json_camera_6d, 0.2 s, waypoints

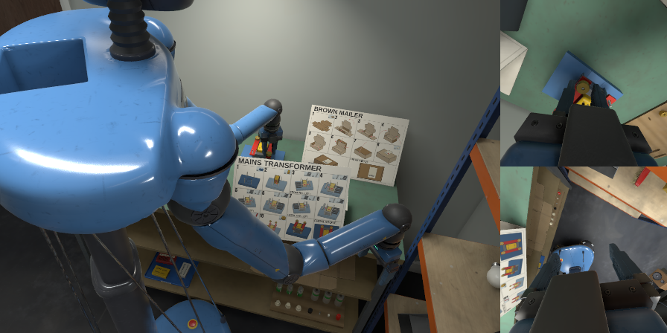R 372 302 1064, -4 76 65, 38 62 -69, 94. L 83 -67 1564, -4 76 65, -97 12 -20, 33. Base. Camera 1936, 4 -76 -65
{"right": {"position": [0.372, 0.302, 1.064], "rotation": [0.925, -0.219, 0.310, 0.377, 0.616, -0.691], "gripper": 0.094}, "left": {"position": [0.083, -0.067, 1.564], "rotation": [0.230, 0.644, -0.730, -0.972, 0.122, -0.199], "gripper": 0.033}, "base": [0.000, 0.000, 0.000]}

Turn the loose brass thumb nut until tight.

{"right": {"position": [0.372, 0.302, 1.064], "rotation": [0.925, -0.219, 0.310, 0.377, 0.616, -0.691], "gripper": 0.094}, "left": {"position": [0.083, -0.066, 1.563], "rotation": [0.904, 0.307, -0.299, -0.426, 0.580, -0.695], "gripper": 0.033}, "base": [0.000, 0.000, 0.000]}
